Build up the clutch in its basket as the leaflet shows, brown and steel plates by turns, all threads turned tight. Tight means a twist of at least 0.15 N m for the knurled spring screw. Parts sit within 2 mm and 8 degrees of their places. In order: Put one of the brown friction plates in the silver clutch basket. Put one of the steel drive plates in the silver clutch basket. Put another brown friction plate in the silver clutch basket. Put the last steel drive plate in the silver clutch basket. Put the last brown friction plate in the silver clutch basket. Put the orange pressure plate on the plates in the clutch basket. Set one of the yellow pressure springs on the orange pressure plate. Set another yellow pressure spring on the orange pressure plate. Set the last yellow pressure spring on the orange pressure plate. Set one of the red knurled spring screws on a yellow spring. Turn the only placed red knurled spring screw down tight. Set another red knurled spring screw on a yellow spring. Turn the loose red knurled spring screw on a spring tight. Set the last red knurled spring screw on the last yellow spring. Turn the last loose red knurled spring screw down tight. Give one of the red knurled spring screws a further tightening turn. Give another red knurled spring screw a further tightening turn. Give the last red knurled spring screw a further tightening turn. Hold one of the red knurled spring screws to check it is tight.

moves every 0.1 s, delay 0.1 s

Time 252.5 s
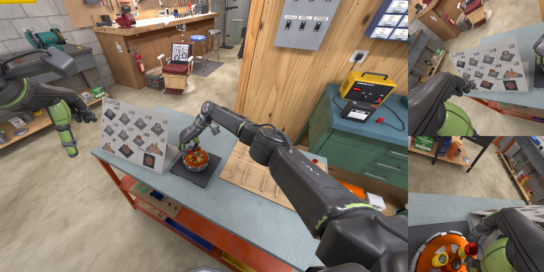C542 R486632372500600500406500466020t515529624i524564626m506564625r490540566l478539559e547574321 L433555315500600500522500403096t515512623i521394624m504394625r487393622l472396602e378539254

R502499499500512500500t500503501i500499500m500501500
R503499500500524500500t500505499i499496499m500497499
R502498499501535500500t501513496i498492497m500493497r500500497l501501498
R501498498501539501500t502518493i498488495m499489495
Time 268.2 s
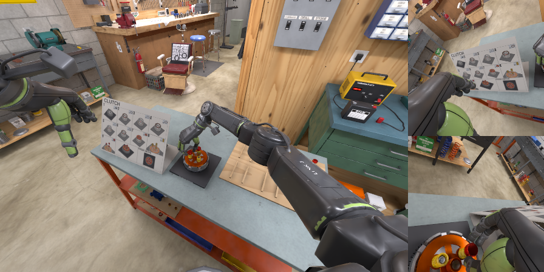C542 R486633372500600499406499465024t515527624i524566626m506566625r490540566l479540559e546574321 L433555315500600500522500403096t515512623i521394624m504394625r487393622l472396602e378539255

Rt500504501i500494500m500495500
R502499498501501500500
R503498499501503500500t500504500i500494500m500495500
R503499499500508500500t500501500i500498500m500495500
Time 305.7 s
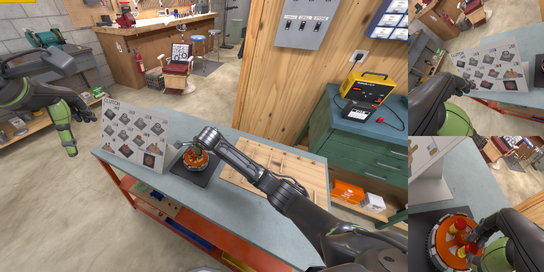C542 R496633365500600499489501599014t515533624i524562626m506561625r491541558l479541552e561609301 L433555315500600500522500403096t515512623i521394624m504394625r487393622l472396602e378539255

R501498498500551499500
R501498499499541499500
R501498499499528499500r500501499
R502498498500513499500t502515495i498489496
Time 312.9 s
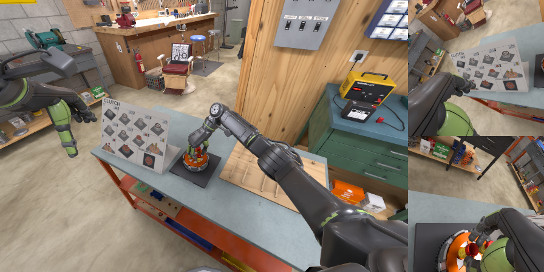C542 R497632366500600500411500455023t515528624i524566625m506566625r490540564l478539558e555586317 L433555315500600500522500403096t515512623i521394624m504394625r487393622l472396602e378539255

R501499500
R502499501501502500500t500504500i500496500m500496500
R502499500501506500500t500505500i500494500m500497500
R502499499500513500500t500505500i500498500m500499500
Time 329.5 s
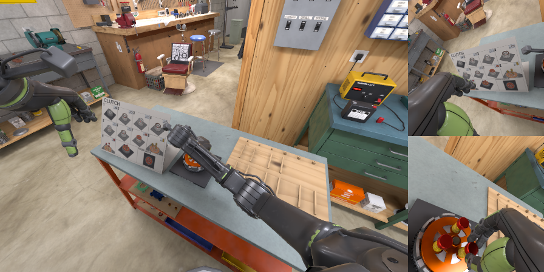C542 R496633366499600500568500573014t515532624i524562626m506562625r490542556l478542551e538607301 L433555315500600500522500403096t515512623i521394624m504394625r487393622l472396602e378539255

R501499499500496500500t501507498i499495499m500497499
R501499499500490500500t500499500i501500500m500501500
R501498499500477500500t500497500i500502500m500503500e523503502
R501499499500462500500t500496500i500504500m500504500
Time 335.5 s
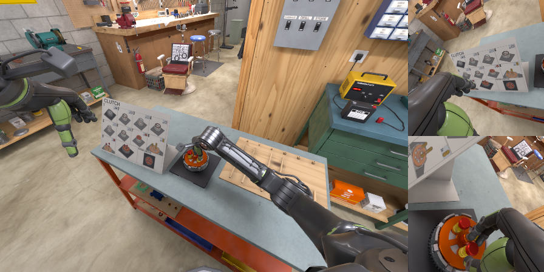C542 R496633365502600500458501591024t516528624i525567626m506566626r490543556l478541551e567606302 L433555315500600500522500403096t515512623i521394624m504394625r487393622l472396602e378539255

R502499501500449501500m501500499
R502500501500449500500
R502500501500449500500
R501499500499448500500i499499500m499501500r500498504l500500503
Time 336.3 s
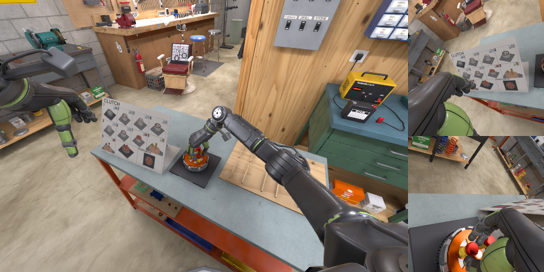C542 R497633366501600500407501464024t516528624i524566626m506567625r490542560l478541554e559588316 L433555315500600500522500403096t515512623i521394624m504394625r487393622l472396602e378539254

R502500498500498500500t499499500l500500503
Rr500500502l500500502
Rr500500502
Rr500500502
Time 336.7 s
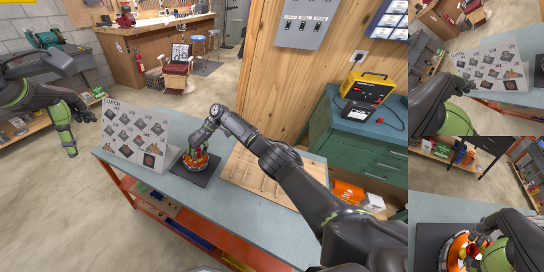C542 R497633366500600500411500454024t515527624i524566626m506567625r490540563l478540557e555586317 L433555315500600500522500403096t515512623i521394624m504394625r487393622l472396602e378539255

Rl501500501
Rr500501501
R500499499
Rl500499501
R501499499
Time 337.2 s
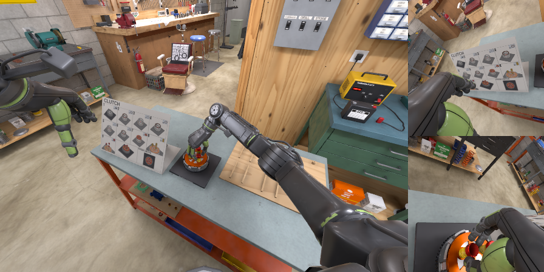C542 R497633366501600500411500455024t515527624i524566626m506567625r490540566l479540559e555586317 L433555315500600500522500403096t515512623i521394624m504394625r487393622l472396602e378539255

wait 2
R502499500500501500500t500504500i500493499m500495500
R502499500500503500500
R502498500500506500500t500504500i500494500m500495500
R502499500501513500500t500504500i500501500m500500499
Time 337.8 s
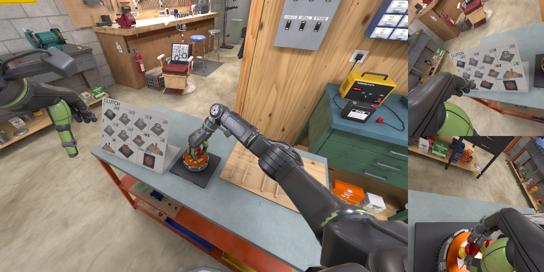C542 R497633366501600500410500457018t515530624i524562625m506563626r490540566l478539560e556586317 L433555315500600500522500403096t515512623i521394624m504394625r487393622l472396602e378539255

R502499500501530500500t500503499i499498499m500498499
R502499499500546501500t501509497i499494497m500494497r500500498l501501498
R502498498500551501500t502516495i498488497m499490497r500500497e532527478
R501498499500551501500t502517494i498488496m499490496l501501497
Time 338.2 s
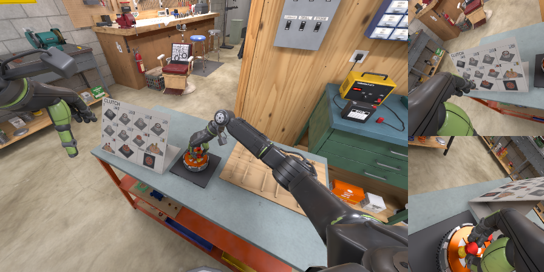C542 R497633366501600500400501506015t515532624i524563625m507563625r490540565l479539559e567593312 L433555315500600500522500403096t515512623i521394624m504394625r487393622l472396602e378539255

R500498499500551501500m499490496r500500497
R500498498500551501500r500500497l500500498
R500498498500552501500m500492497l500500498
R500498498500554500500r500500497l500500498
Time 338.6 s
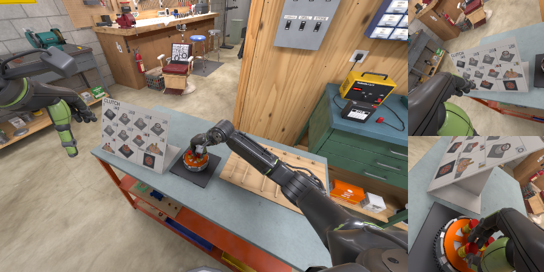C542 R497634366501600500431501572013t514533623i524562625m505561625r490540561l479540556e573602305 L433555315500600500522500403096t515512623i521394624m504394625r487393622l472396602e378539255

R499498498499555500500
R499498498499556500500r500501497l500501498
R499498499499556500500
R499498499499556499500
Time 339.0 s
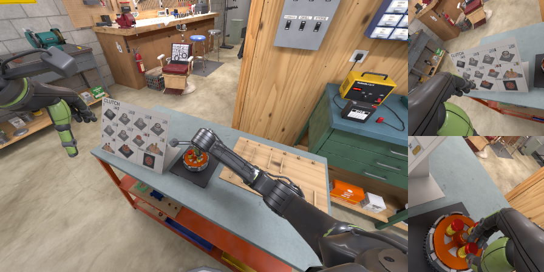C542 R496634366499600499505501600014t514533623i524562625m506561625r490541558l478540553e560609301 L433555315500600500522500403096t515512623i521394624m504394625r487393622l472396602e378539255

R499498499499549499500r500501498l500501498
R500498499500538499500
R500498499500523499500
R500498499499510499500t504517495r499501499
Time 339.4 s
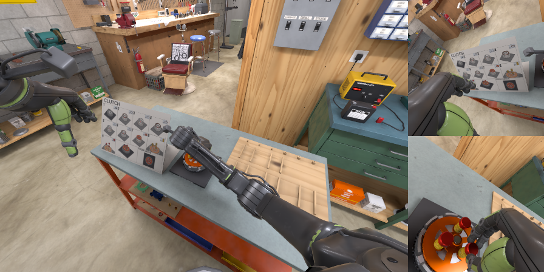C542 R496633366499600500564500577014t514532623i524561625m506561625r490542556l478542551e541607301 L433555315500600500522500403096t515512623i521394624m504394625r487393622l472396602e378539255

Rt504515495i498490497m500493497
Rt504511497i498492498m500495498
Rt503511497
R500498499500496500500t501505499i499496499m500498499
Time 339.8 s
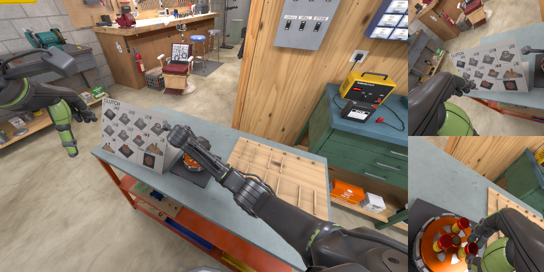C542 R496633366500600500568500573014t514532624i524561626m506561625r490542556l478542551e538606301 L433555315500600500522500403096t515512623i521394624m504394625r487393622l472396602e378539255

R500498498500490500500t499500500i500500499m500500499
R500498498500477501500t500498500i500502500m500502500
R501499499500461501500t500497500i500503500m500503500e539507501
R501499498500452500500i500502500
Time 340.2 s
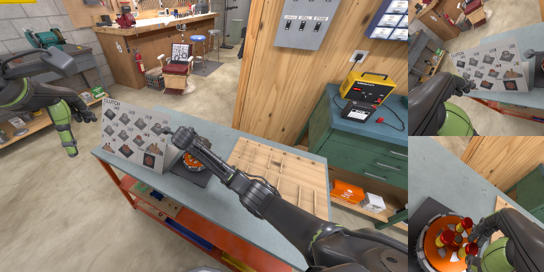C542 R496633366500600499548501588018t514531624i524564626m506564625r490542556l478542551e542608301 L433555315500600500522500403096t515512623i521394624m504394625r487393622l472396602e378539255

R502500498500449500500
R501499499501449501500
R502499499501449501500
R502499499500449500500
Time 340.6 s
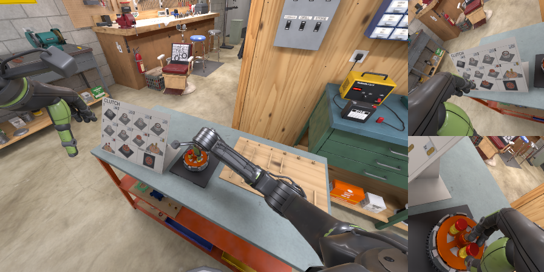C542 R496633365501600500474500597022t514529624i524565626m506565625r490542556l478542551e561608301 L433555315500600500522500403096t515512623i521394624m504394625r487393622l472396602e378539255

R502499500500449500500
R502499501500449501500
R502499501500449501500
R502499501500449500500r500499502l500499502
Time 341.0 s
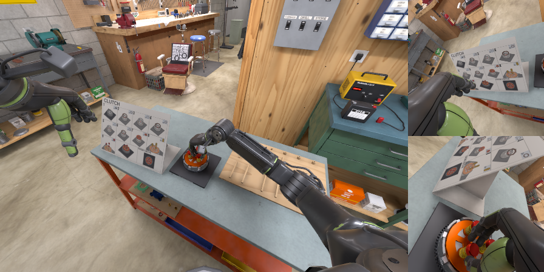C542 R496633365501600500415501552022t514529624i524565626m506565625r490542556l478542551e572602305 L433555315500600500522500403096t515512623i521394624m504394625r487393622l472396602e378539255

R502500501500449500500t500499500i500501500m501501500r500499504l501498503
R501499500500448500500t501499500r501497505l501497504
R500499499500448500500i499501500r500499506l501499505
R500498498500461500500r500500504
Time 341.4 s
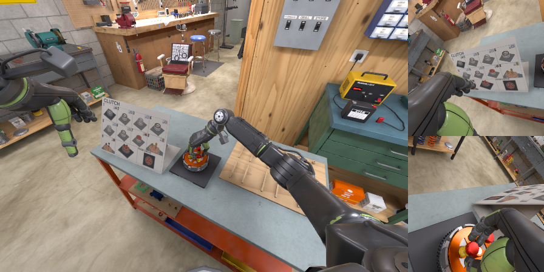C542 R497633366501600500402501478023t514528624i524566626m506566625r490540560l479539555e565593313 L433555315500600500522500403096t515512623i521394624m504394625r487393622l472396602e378539255

R500498498500482500500r500501503
R501499498500496500500r500500502l500500502
Rr500500502
R502499499
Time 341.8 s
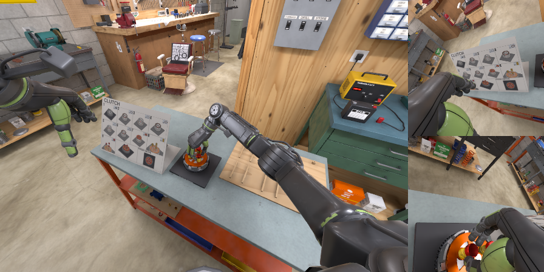C542 R497633366500600500411500454024t515528624i523566626m506566625r490541564l478539558e556586317 L433555315500600500522500403096t515512623i521394624m504394625r487393622l472396602e378539255

Rr500500501
hold
R501499500
hold
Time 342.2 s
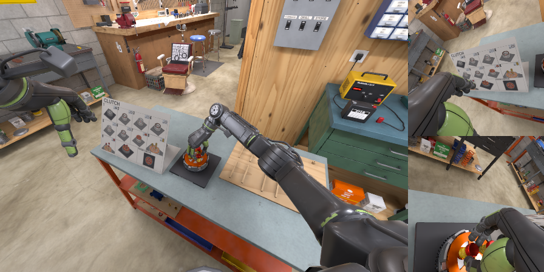C542 R497633366500600500411500455024t515528624i523566626m506566625r490540566l478539559e555586317 L433555315500600500522500403096t515512623i521394624m504394625r487393622l472396602e378539255

R502499499
hold
hold
R501499499500501500500t500503501i500495500m500495500
R501498499500502500500
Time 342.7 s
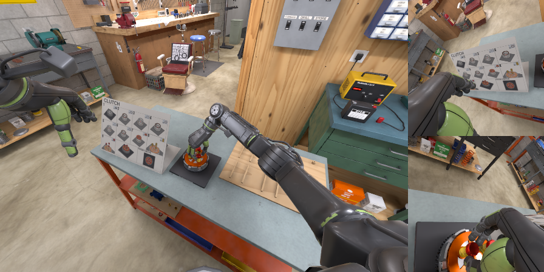C542 R497633366500600500411500455024t515528624i523566626m506566625r490540566l478539559e555586317 L433555315500600500522500403096t515512623i521394624m504394625r487393622l472396602e378539255

R501498499500506500500t500504500i500494500m500495500
R502499499500513500500t500506500m500500499
R502499500500530500500t500505499i500497499m500497499
R502499500501546500500t501512497i499494498m499493497r500500498l501500499
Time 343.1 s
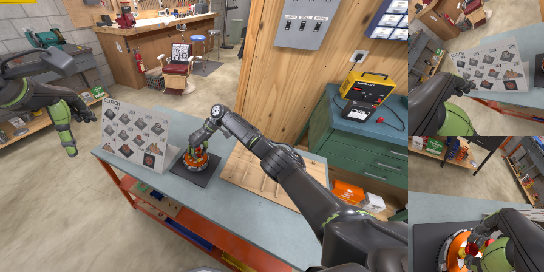C542 R497633366501600500407501464017t515530625i524562626m507563626r490540566l478539559e559588316 L433555315500600500522500403096t515512623i521394624m504394625r487393622l472396602e378539255

R502498499501552501500t502517494i498490496m499489496r500500497l501500497
R501498499500551501500t502519493i498488496m499488495e522523479
R500498499500550501500r500500497
R500498498500551501500r500500497l501500498
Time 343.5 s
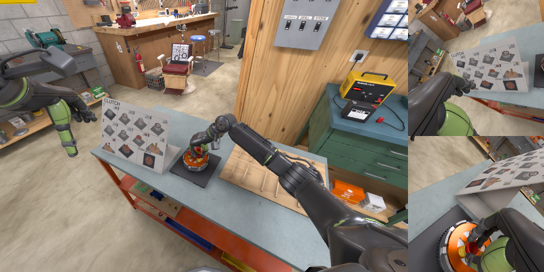C542 R497633366501600500406501533014t515533624i524562626m506562625r490540563l479539557e572598308 L433555315500600500522500403096t515512623i521394624m504394625r487393622l472396602e378539255

R500498498500552501500m500490496l501501498
R500498498499554501500r500500497l500501498
R499499498499555500500
R499499499499556499500t503518494r500501497l500500498
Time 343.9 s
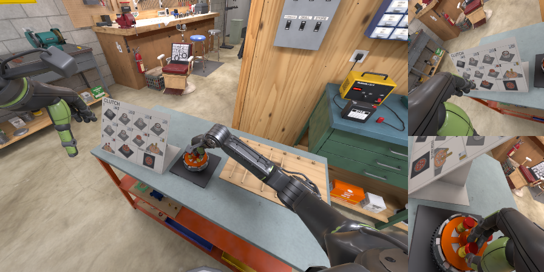C542 R496634365500600499455501589014t515533624i525562626m506562625r490540560l479540554e569606302 L433555315500600500522500403096t515512623i521394624m504394625r487393622l472396602e378539255

R500499499499556499500
R500499499499556499500l500501498
R500499499500549499500
R501498499500538499500t503519493r499501499e463488504
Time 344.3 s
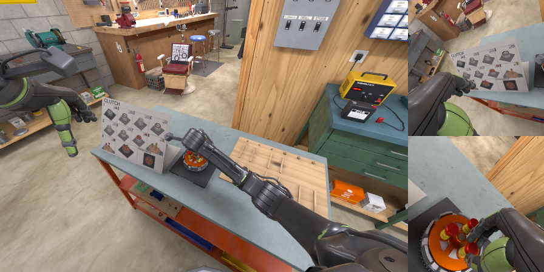C542 R496634366499600499535501594014t515533624i525561625m506561625r490541557l479540552e549609301 L433555315500600500522500403096t515512623i521394624m504394625r487393622l472396602e378539255

R501498499499523499500
R501498499499510499500t502516495i497491497m500493497l500501499
Rt502513496i498492498m500494498r500501499
hold
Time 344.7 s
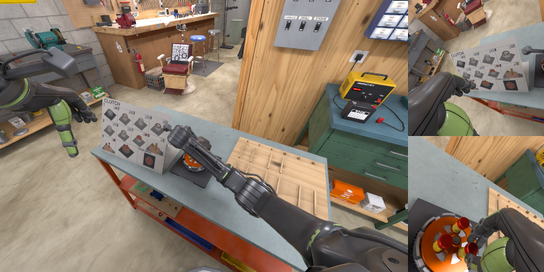C542 R496634366500600500568500574014t515532624i524561625m506561625r490542557l478541551e539606302 L433556315500600500522500403096t515512623i521394624m504394625r487393622l472396602e378539255

Ri498492497
R501499499
R501499499500498500500t501510497i499494498m500495498
R501498499500493500500t500503500i500498500m500499500
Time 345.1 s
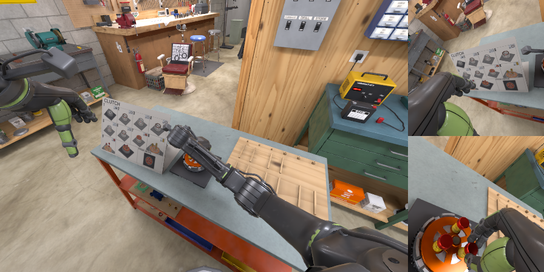C542 R496634366500600500568500574015t516532624i524562626m506562626r490543556l478542551e538606302 L433555315500600500522500403096t515512623i521394624m504394625r487393622l472396602e378539255

R501499499500485501500t500499500i501501500m500501500
R501499499500469501500t500497500i500503500m500504500
R501499499500455500500t500495500i500505500m500505500
R501499498501449500500t500496500
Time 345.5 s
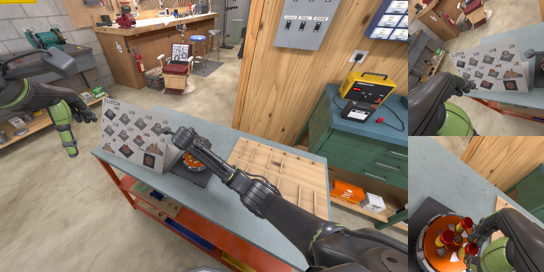C542 R496634366500600499547501588018t516530625i525563626m506564626r490543556l478542551e545608301 L433555315500600500522500403096t515512623i521394624m504394625r487393622l472396602e378539255

R501499498501448501500r500499502l500499501e548498502
R502499499500448501500t499500500r500497503
R502498500500448500500i499499500m500499500r500498506l500499504
R502498500500447501500i499499499m500499499r500499504l501498506
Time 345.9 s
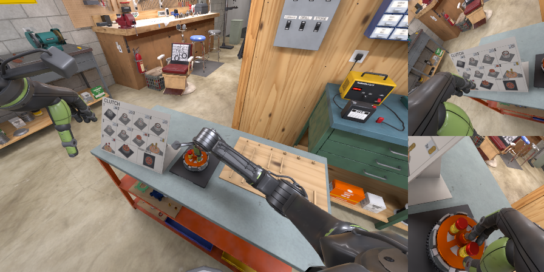C542 R496634365501600499473501596026t516527625i524567626m506567626r490541557l478541552e564608302 L433555315500600500522500403096t515512623i521394624m504394625r487393622l472396602e378539255

R502499500500448501500r500500503
R502499501500449501500r500500502
R502499501500450501500r500500502l500500502
R502499501500449500500r500500502
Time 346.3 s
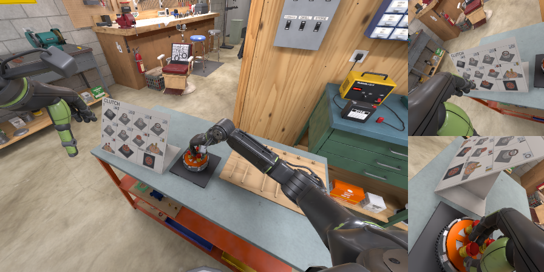C542 R496634365502600500413502549024t515527625i523566625m506566625r490540562l478539557e573600306 L433555315500600500522500403096t515512623i521394624m504394625r487393622l472396602e378539255

R500499500500448500500r500500502l500500502
R500498500500449500500r500500502
R500498499500452500500r500500502
R500498498500467501500
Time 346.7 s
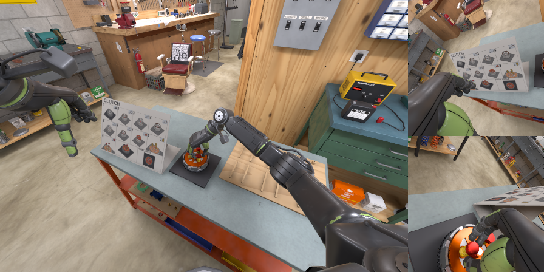C542 R497633366501600500403501477024t515527625i523566625m506566625r490540565l478539559e562590314 L433555315500600500522500403096t515512623i521394624m504394625r487393622l472396602e378539255

hold
hold
hold
hold
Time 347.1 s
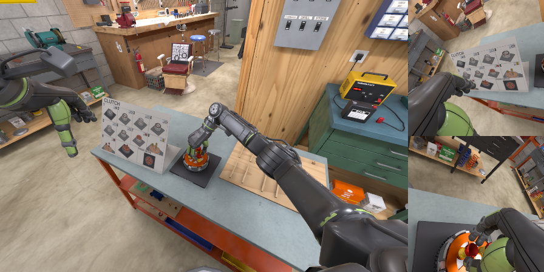C542 R497633366500600500414500450024t515527625i523566625m506566625r490540566l478539560e554585317 L433555315500600500522500403096t515512623i521394624m504394625r487393622l472396602e378539254

hold
Rt500506499i500496500m500496500
R501499500500502500500
R501499500500506500500i500496500m500496500
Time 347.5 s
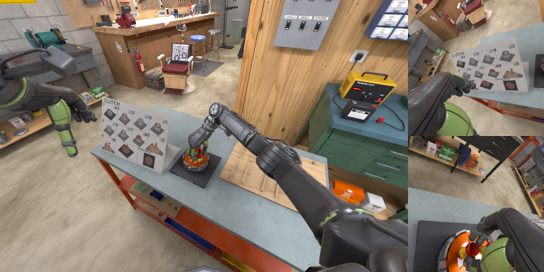C542 R497633366500600500413500450023t515528625i523566625m506566625r490540566l478539560e554585317 L433555315500600500522500403096t515512623i521394624m504394625r487393622l472396602e378539255

R502499499500513500500t500499500i500496500m500500501
R502499499501528500500t501507498i500497499m500496498r500500499l501500499
R502499499501543500500t502517494i499493497m499492496r500500497l501500497
R502499499500549501500t503525491i498490496m499488494
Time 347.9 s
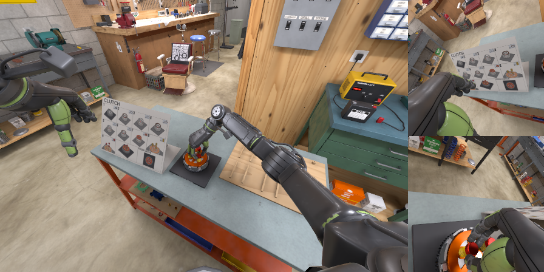C542 R497633366501600500404501470017t515531624i524562625m506564626r490540566l478539559e561590315 L433555315500600500522500403096t515512623i521394624m504394625r487393622l472396602e378539255

R501498499500550501500i498489496r500500497
R500497499500549501500t503521492r500500497l501500498
R499497499500549501500t502521492i498488496m500488495l501500498
R499497499500550501500r500500497l500500498
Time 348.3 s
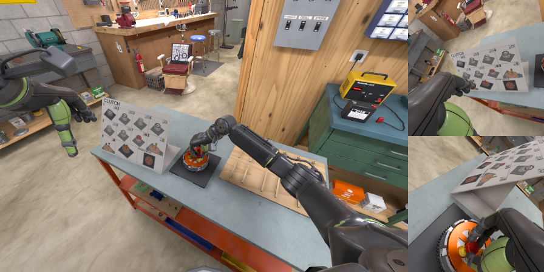C542 R497634366501600500409501541014t515534623i524563625m506563625r490540562l479539556e573598307 L433555315500600500522500403096t515512623i521394624m504394625r487393622l472396602e378539255

R499498498500551501500r500500497l500500498
R499498499500552501500
R499498499499552500500r500501498l500501498
R499498499499547500500
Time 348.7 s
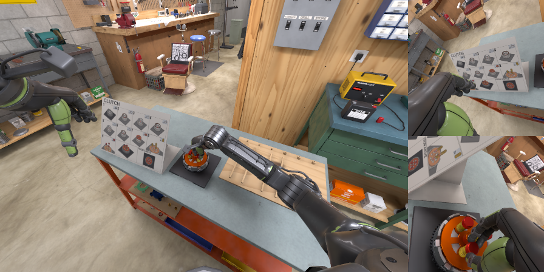C542 R496634365500600500461500592014t515534624i524562625m506563625r490540559l479540554e569605303 L433555315500600500522500403096t515512623i521394624m504394625r487393622l472396602e378539255

R500498500500542499500
R501498500500536499500t505522492i498490497r500501499l500501498
R501498500499531499500
R501498500499526500500
